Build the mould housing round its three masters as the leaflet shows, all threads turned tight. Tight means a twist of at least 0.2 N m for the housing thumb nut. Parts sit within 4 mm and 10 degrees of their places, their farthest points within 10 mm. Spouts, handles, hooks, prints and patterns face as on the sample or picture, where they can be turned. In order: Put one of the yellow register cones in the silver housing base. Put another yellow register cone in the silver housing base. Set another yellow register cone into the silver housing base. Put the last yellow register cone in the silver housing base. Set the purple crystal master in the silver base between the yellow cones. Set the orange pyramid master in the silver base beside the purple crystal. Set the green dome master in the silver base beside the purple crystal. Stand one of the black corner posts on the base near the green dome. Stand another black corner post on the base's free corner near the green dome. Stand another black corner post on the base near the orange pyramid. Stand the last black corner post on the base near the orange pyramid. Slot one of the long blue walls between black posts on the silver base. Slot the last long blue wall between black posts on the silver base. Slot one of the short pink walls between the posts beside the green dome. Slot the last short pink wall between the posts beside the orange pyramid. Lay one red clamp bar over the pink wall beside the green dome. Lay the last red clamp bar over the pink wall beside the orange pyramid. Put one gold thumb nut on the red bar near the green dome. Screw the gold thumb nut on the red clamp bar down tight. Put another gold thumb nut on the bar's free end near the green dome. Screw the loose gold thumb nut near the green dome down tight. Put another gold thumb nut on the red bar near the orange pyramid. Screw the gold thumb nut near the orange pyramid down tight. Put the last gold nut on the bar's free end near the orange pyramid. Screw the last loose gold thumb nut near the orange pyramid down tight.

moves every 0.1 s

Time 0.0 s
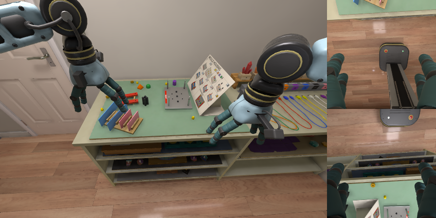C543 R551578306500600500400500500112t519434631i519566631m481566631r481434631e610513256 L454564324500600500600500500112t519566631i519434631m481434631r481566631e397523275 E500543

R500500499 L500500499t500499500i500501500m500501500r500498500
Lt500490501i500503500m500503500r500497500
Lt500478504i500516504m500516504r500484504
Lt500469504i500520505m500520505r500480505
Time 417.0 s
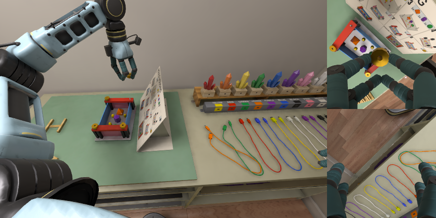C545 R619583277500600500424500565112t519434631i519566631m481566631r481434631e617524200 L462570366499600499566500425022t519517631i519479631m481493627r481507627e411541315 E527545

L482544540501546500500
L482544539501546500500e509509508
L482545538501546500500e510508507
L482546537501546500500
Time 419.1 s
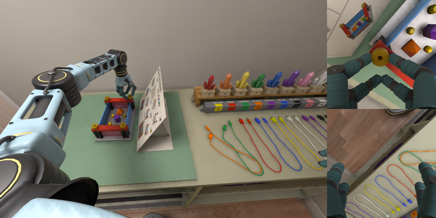C545 R619583277500600500424500565112t519434631i519566631m481566631r481434631e617524200 L447620399501600502427502431022t519517631i519479631m481493627r481507627e426556324 E527545

L500504499
L500503498
L500502498
hold
hold
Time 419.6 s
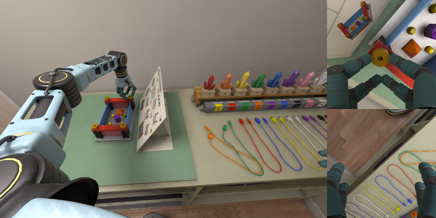C545 R619583277500600500424500565112t519434631i519566631m481566631r481434631e617524200 L447621399501600502427502431022t519517631i519479631m481493627r481507627e426557324 E527545

L503500501500523500500
L507501503499546501500e518501506
L510501503499562501500e521499507
L512501502499567502500
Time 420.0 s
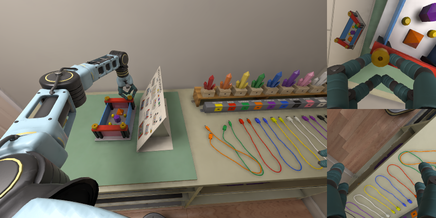C545 R619583277500600500424500565112t519434631i519566631m481566631r481434631e617524200 L448621400501600501409502458022t519517631i519479631m481493627r481507627e430557325 E527545

L512501499500568501500
L512501497500568501500
L511501494500567500500
L510501492500567500500
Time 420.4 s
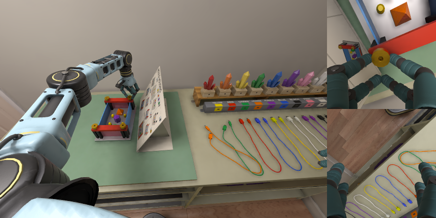C545 R619583277500600500424500565112t519434631i519566631m481566631r481434631e617524200 L452621400500600500412500548022t519518631i519480631m481493627r481507627e432557326 E527545

L509501490500567500500
L507501489501568500500e490498498
L505501488500568500500e490497497
L502501487500564500500e488497496
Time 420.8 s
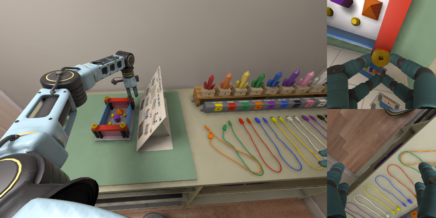C545 R619583277500600500424500565112t519434631i519566631m481566631r481434631e617524200 L455621397500600500476500597022t519518631i519480631m481493627r481507627e429556325 E527545

L500501491500544500500
L500501494500523500500
hold
hold
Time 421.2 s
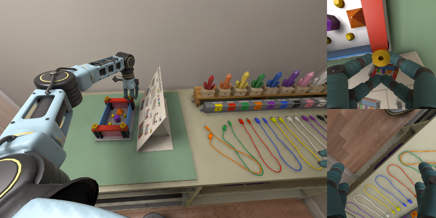C545 R619583277500600500424500565112t519434631i519566631m481566631r481434631e617524200 L455622395500600501515499599022t519518631i519480631m481493627r481507627e426557324 E527545

hold
L500499499500500500500
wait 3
L499500499500499499500t500489497i500515495r500497499
L499501499499494499500t500496499i500506498m500501500r500499500
L499501503499475499500t500501500i500499500m500499500r500501500
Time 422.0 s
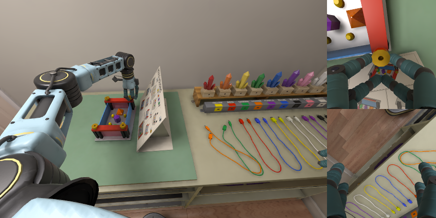C545 R619583277500600500424500565112t519434631i519566631m481566631r481434631e617524200 L455622395500600500513500599023t519518632i519480631m481493627r481507627e426557324 E527545

L498501506499453500500t500503500i500497500m500497500r500503500
L496501509499437500500t500504500i500495500m500495500r500505500
L494500509500431500500t500505499i500494500m500490502r500510502
L492500508500429500500t500503499i500497500m500488503r500511503e513500503
